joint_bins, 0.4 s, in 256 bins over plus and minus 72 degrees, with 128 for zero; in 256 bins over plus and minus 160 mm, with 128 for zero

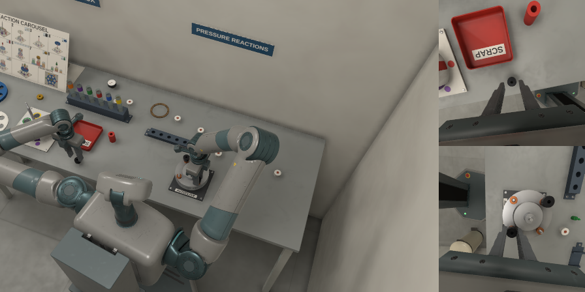R joints 139 9 -135 127 -56 42 169, 429 -52 110, 0 0 -100, 100 5 0, 27. L joints 106 103 -100 140 92 -96 42, 297 486 54, 0 0 -100, 8 -100 0, 40. Torso joints 585. Base. Camera -333 -439 1623, 52 21 -83, 46 -89 6

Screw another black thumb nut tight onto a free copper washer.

120 135 138 128 117 139 82 83 128 128 128 128 128 128 128 80 128 128 128 128
